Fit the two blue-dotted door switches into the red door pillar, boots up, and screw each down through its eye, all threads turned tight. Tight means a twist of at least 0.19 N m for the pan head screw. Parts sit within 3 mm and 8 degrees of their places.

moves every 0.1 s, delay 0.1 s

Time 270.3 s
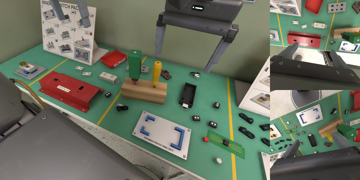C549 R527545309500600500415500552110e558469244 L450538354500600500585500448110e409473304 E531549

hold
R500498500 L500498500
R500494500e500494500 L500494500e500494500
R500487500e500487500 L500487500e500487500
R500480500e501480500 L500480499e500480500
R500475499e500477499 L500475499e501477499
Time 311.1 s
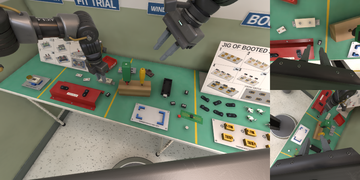C553 R520564335455589512458467584035e612502307 L454625359500600500584500446030e412535320 E494553

hold
L495505512500501500500
L490510525500501500490
L485517537500502500500
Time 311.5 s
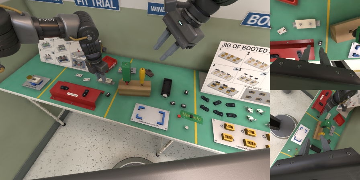C553 R519564335455588512458467584035e611502307 L452626362500600500584500445030e412535320 E494553

L484521543500502500500
L484525542500502500500
L486527537
L490526526501502501500
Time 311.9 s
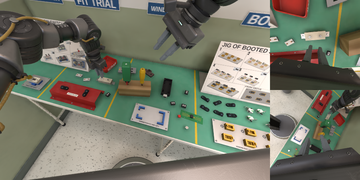C553 R519564335455589512458467584035e611502307 L446634377500600499582499443020e423543323 E494553

L494522516
L498513508
L499505503501500500500
hold
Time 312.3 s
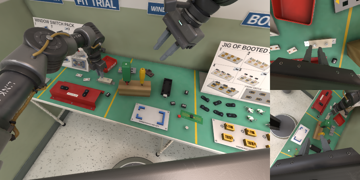C553 R519564335455589512458467584035e611502307 L444641383500600500581500442020e434553324 E494553

hold
L500500500
hold
hold
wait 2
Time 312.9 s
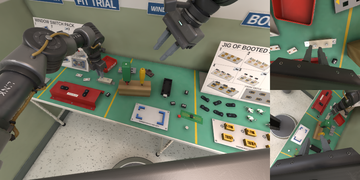C553 R519564335455588512458467584035e611502307 L444641383500600500581500442020e433553324 E494553

hold
L500501500
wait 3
L501504500
L501508500
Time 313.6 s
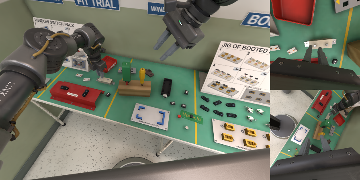C553 R519564335455588512458467584035e611502307 L444642383500600500581500442020e434554324 E494553

L501512500
L500512501
L500511500
L500508500
